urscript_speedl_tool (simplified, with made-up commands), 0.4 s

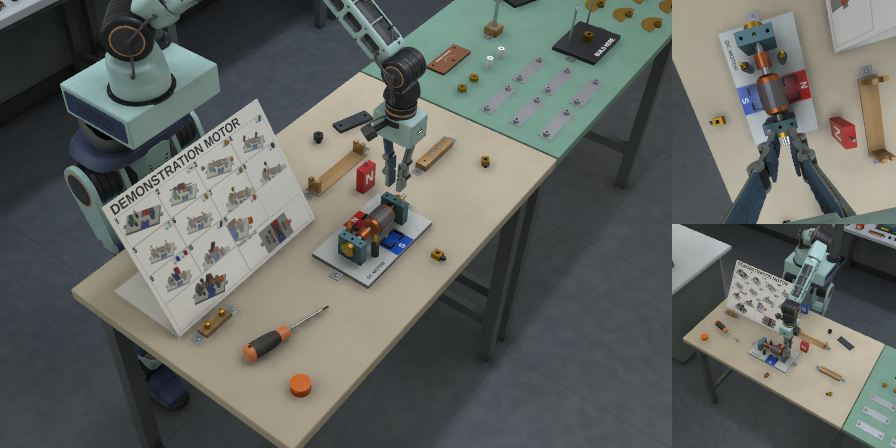R 130 1181 1321, 0 100 0, -79 0 61, 16. Base. Camera 1301, 0 71 71, 100 0 0

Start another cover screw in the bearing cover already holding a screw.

speedl(in_tool([-0.015, 0.051, -0.001, -0.01, 0.01, -1.91]), a=5)
rq_move(225)
set_base([0.000, 0.000, 0.000])
